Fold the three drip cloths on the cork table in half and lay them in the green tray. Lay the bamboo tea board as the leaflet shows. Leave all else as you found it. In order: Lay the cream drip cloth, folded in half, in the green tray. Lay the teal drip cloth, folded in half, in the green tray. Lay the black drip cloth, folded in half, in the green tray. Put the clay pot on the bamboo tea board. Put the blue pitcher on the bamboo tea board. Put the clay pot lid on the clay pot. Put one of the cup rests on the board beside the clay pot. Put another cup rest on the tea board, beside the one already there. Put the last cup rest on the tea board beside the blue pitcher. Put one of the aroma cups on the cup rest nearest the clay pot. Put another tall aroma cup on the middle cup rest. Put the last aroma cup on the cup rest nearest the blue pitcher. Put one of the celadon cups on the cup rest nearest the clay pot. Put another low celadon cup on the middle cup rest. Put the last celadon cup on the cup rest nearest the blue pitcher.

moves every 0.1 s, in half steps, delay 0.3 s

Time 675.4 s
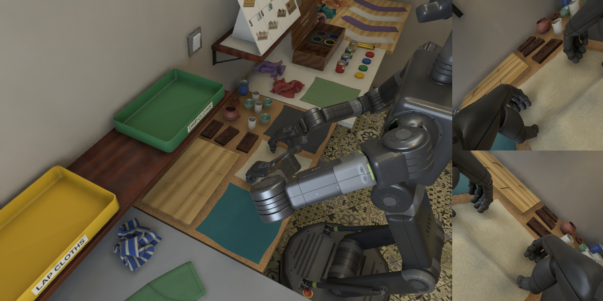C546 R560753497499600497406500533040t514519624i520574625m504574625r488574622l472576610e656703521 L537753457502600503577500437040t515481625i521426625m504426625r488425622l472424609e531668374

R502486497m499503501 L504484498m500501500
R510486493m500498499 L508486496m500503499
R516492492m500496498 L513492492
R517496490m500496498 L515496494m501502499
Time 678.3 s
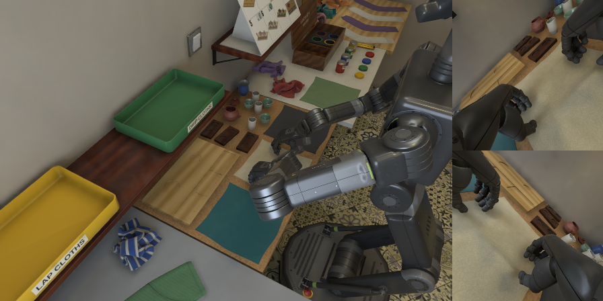C546 R563754495502600497405503530023t516531622i521569624m504571624r488568622l472571610e658703522 L539753456503600500575497434025t516470623i521431625m504430624r488433622l472431609e530667375

Rm499504503 Lt499508503m500498501r500502500l500503500
Rt498481506i500510503m499505503r500502500 Lt500497500i500500501m500500501l500503500
Ri500510502m500504503 Lt500501501i500498501m500499501r500501500l501500500
Rt499497500i500508502m500502502r500499500l500499500 Lt500502501i500500501m500501501l500499500
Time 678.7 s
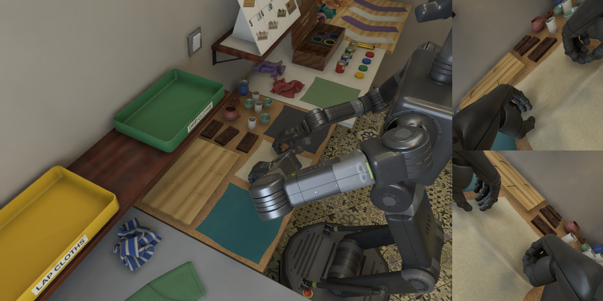C546 R563754495503600497405504530000t517546618i521559623m505563623r488566622l472567610e658703522 L539754456503600499575497434019t516468623i521436624m504432624r488433622l472431609e530667375

Ri501507502m500502503r500498500 Lt500501500m500499500r499501500l500501500
Rt500500501i501503502m500500502r500497500l500497500 Lt500494498i500502499m500501500r500503500l500503500
Rt500504499i500501500m500501500r500494500l501495500 Lt500499500i500501500m500504500r500502500l500501500
Rt501515496i500494498m500497499r500494500l501494500
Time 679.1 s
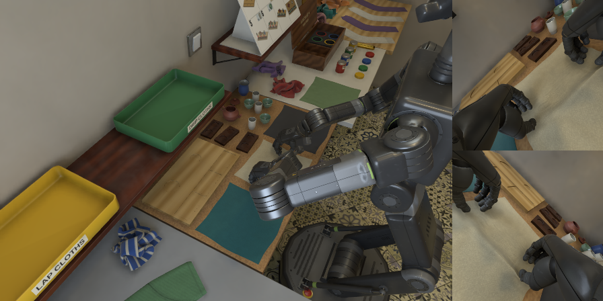C546 R563753495503600497405504530019t515530624i520563625m504564625r487567622l472568610e658703522 L539753456503600499575497434022t515471624i521436625m504432625r488434622l472433609e530667375

Rt502522493i500490497m500495498r500495500
Rt502515495i500492498m500496499 Lt500497499i500501500m500499500r500503500l500503500
Rt501506498l500499500 Lt501488497i500505499m500502500l500504500
Rt499486505i500505502m500501502r500503500l500503500 Lt500499500i500501500m500504500r500501500l500501500
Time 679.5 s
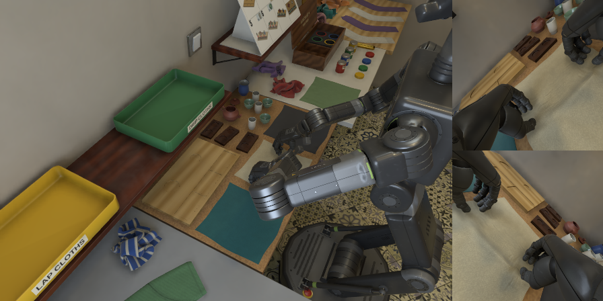C546 R563754495503600497405503530008t515538622i521561624m504563624r487561622l473562610e658703522 L539753456503600499575497434018t515469624i521437625m504435625r488437622l472434609e530667375

Rt499489504i500504502m500503502r500499500l500499500 Lt500497499i500502499m500501500r500501500l500502500
Rt499488504i500505502m500501502r500502500l500502500 Lt499506502i500499501m500500501r500499500l500499500
Ri500505502m500501502 Lt500501500i500499500r500501500l500502500
Ri500506502m500501502 Lt501492498i500504499m500502500r500502500l500502500
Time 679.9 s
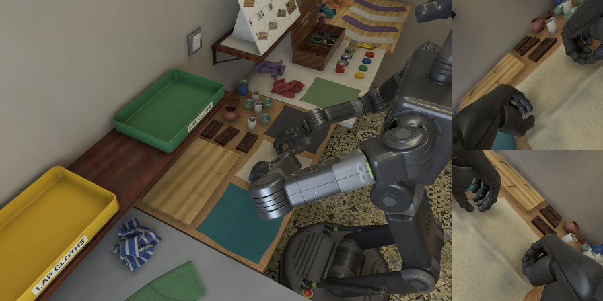C546 R563754495503600497405504530003t516540622i521557624m504560624r488560622l473563610e657703522 L539753456504600499575497434011t516464623i521439625m504437624r488439622l472437609e530667375

Rr500501500 Lt500502501i500500501m500501501r500499500l500499500
Rt500501500i500502501m500500501r500499500l500499500 Lt500499500i500500501m499500500r500502500l500501500
Rt500505499i501500500r500494500l500494500 Lt501492497i500504498m500503499r500502500l500502500
Rt501511497i500497499m500498499 L502506497t500502501i500499501m500504501r500501500l501500500
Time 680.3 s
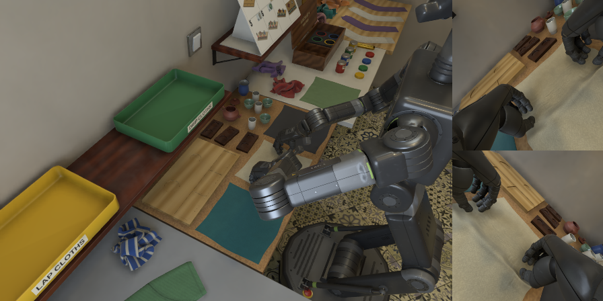C546 R563753495503600497405504530012t515533624i521559625m504561625r488561622l473563610e657703522 L539753456503600499575497434008t516462623i521441624m504436625r488440622l472439609e530667375

Rt501513496i500495498m500497499 Lt500496499i500503499m500501500r500502500l500502500
Rt501508497i500497499m500498499 Lt501491497i500506499m500502500l500502500
Rt499492502i500504501m500500501r500504500l500504500 Lt499504501i500497501m500502501r500499500l500499500
Rt499492503i500503502r500503500l500503500 Lt499506502i500498501m500501501r500499500l500499500
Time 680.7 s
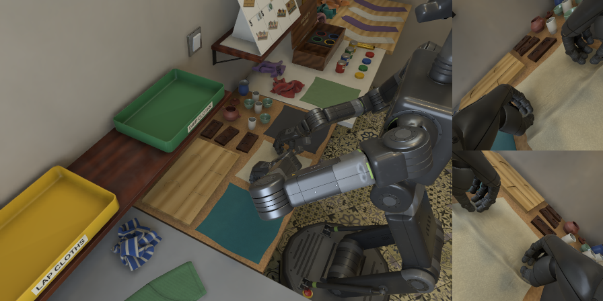C546 R563754495503600497405504530003t516540623i521557624m504560624r487556622l472558610e657703522 L539754456503600499575497434005t516461623i521443625m504439624r488441622l473439609e530667375

Rt500495502i500503501m500502501r500499500l500499500 Lt499508503i500497501m500498501r499500500l500500499
Rt501508498i500498500m500499500 Lt500498500i500501500m500499500r500504500l500504500
Rt502519493i500493497m500496499r500497500 Lt500501501i500499501m500501501r500501500l501500500
Rt502519493i500492497m500495499 Lt500497499i500501500m500500501r500502500l500502500
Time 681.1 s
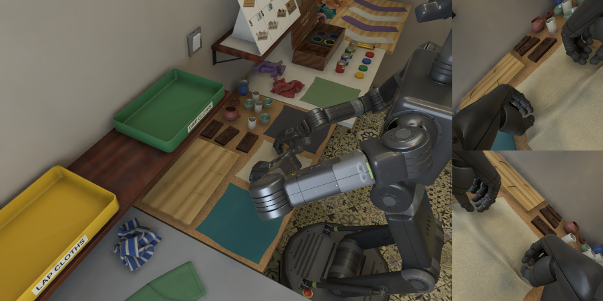C546 R563754495503600497405504530006t515537624i521556624m504559624r487559622l472561610e657703522 L539753456503600499575497434007t515463624i521443625m504439625r488441622l472439609e530667375

Rt501511495r500499500l500499500 Lt501492498i500503499m500501500r500502500l500502500
Rt500491504i500503502m500502502r500501500l500501500 Lt502485495i500507498m500503499l500503500
Rt500493503i500503501r500499500l500499500 Lt502481492i500510496m500505498
Rt501502500i499499500m500500501 Lt502484493r500501500
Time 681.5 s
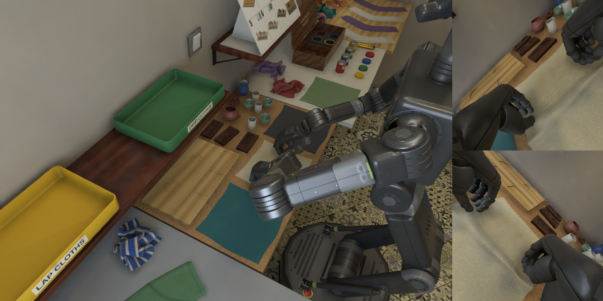C546 R563754495503600497405504530000t515547621i521555624m504556623r488555622l472557610e657703522 L539753456504600499575497434005t515462624i521444625m504440625r487444622l472442609e530667375

Rt500498501i500502501m500502501r500501500l500500499 Lt499508503i500499501m500501502r500498500l500498500
Rt500499501i500501501m500499501r500497500l500496500 Lt500504502i499501500m500497502r500501500l500501500
Rt500500501i500498501m500497501r500495500l500495500 L504504498498500499500t502492497i499507498m500501500
Rt500502501 Lt500499501i500503500m500503500r500505500l500505500
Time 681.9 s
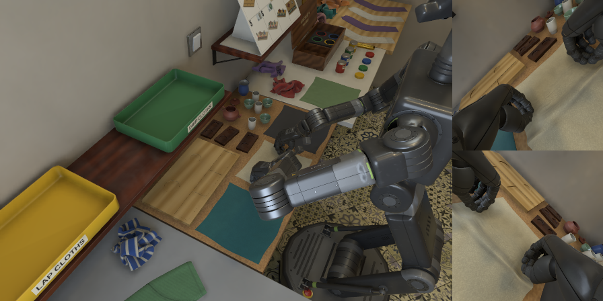C546 R563754495503600497405504530000t515543623i521556624m504556624r487554622l472557610e658703522 L539754456504600499575497434000t515452621i522445624m504444623r487446622l473444609e530667375

Rt500503501i500497501m500496501r500494500l501495500 Li500503501m500503501r500505500l500505500
Rt500504500i500496500m500496500 L502506497t500501502i500504500m500503501r500506500l500505500
Rt500505500i500495500m500495500 Lt501497500i500506499m500504500l500504500
Ri500494499m500494500 Lt501495500i500507498m500505500
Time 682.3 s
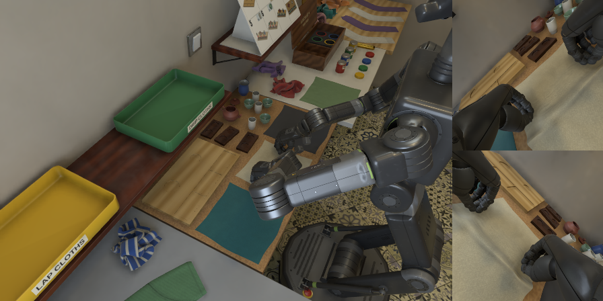C546 R563753495503600497405503530000t515542625i521554625m504553625r487550622l472552609e657703522 L539753456504600499575497434000t514456623i521446625m504445625r487448622l472446609e530667375

Rt501510497i500493498m500496499 Lm500505500
Rt503526489i499485494m500493496 Lm500505500
Rt505539480i497479490m501490494 Lt502486495i499509497m500504498
Rt506540478i496478489 Lt504472488i498516493m501507496
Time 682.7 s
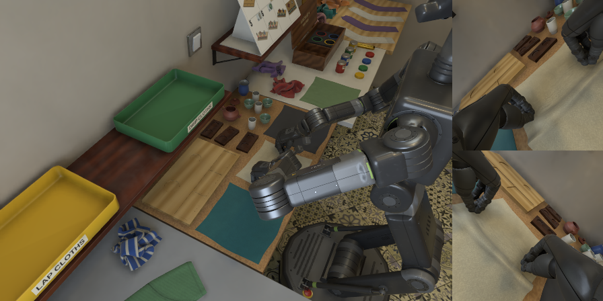C546 R563753495503600497405503530000t515542626i521552626m504549626r487547622l473549610e657703522 L539753457504600499575497434000t514457625i522449626m504449625r487453622l472451609e530667375

Rt506537480m501491495 Lt506460479i496522489m501510494
Rt506534481m501490495 Li498522489
Li500523489
Lt507466481
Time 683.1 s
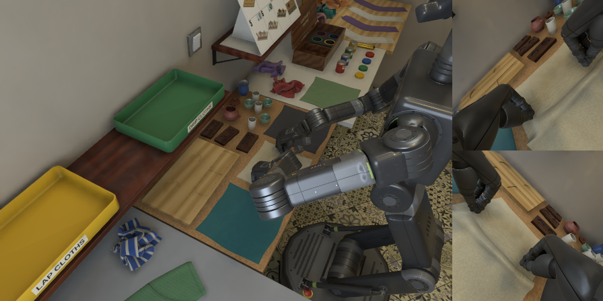C546 R563754494503600497405504530000t514550623i523549625m504548625r487547622l473549610e657703522 L539753456504600499575497434000t512454625i519449626m504451625r487453622l472451609e530667375

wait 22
Ri496479490
Rt505525487i497485493m500494496r500502500l499502500 Lt505475487i498516493m501507496r500498500l500498500
Rt502505496i498496497m500502499r500507500l499506500 Lt503494496i499504497m500499499r500494500l500494500
Rt502490501i500505500m500508501r501506499l500508500 Lt502509500i500496499m500493500r500494499l501494500
Rt502487501i500507500m500508501r500508500l500507500 Lt502510500i501494499m500493500r500492500l500493500
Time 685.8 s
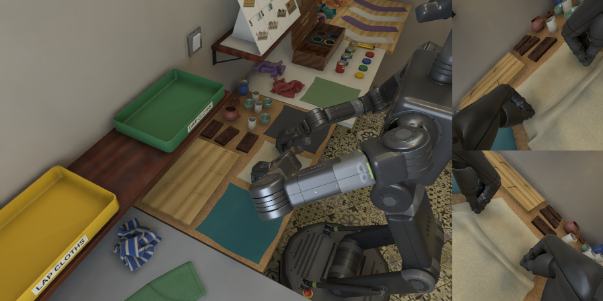C546 R563753494503600497405504530000t514550623i522550625m504548625r487547622l473549610e657703522 L539753456504600499575497434000t513451624i522450626m504451625r487453622l472451609e530667375

Ri500507500r500506500l500505500 Li500494500l500494500
Ri500507501m500505501 Li500494501
Rt501496501i499507501 Lt501504501i500494502m500496502
Rt501494501i499508501m500506501r500502500l500503500 Lt501505501i500491502m500494502r500497500l500497500
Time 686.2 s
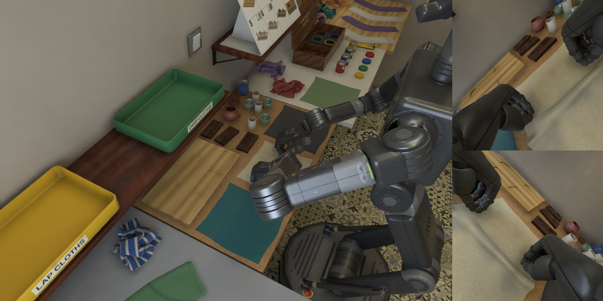C546 R563754494503600497405504530000t513547622i522552625m504552624r488553621l472556610e657703522 L539754456504600499575496434000t513458623i521447624m504446624r487447621l473445609e530667375

Rt501493501i499509501m500507502r500502500 L500504500t501505501m500493502
Rt501492501i499509502m500508502r500502500l500503500 Lt501505501i501490502m500492502r500497500
Rt500490501i500510502m500509502r500504500l500504500 Lt501508501i501489502m500491502r500497500l500497500
R499506504m500510502r500503500 L497504500i501489501m499491502
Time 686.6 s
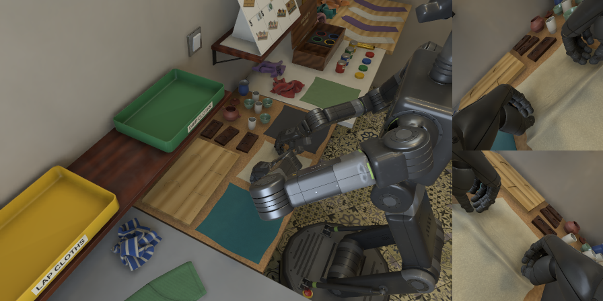C546 R563754494503600497405504530002t515539624i521557624m504555624r488558621l472559610e657703522 L539754456504600499575496434004t515463624i521445624m504444624r487443622l472440609e530667375

R499506504t500494501i500509502 Lt500506500i500490501m499492502r500498500
Rt500495500i500510501m500510502r500503500l500503500 Lt499501500i500490501m499492502r500497500l500497500
Ri500510501 Lt499500499i500491501m500492501r500497500l500497500
Rt500494500i501512501m500510502r500504500l500503500 Lt500501500i500491501m500490502r500496500l500496500
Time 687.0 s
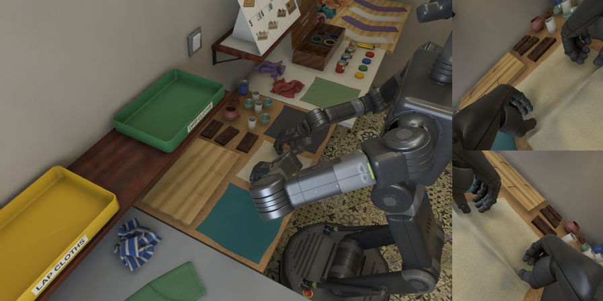C546 R564753494503600497405504530016t515530625i520561625m504561624r488562621l472564610e658703522 L539753456504600499575496434016t516470625i521438625m504439625r487439622l472437609e530667375

Rt500492500i501511501m500510502r500503500l500503500 Li500491501m500490502r500497500l500497500
Rt500490500i501512501m500513502r500504500l500504500 Lt500503500i500491501m500490501r500496500l500496500
R498506503t500489501i501512502m500512502r500504500l500504500 Lt500503500i500492501m500490501r500496500l500496500
R498506503t500495500i501511501m500513501r500505500l501505500 Lt500503500
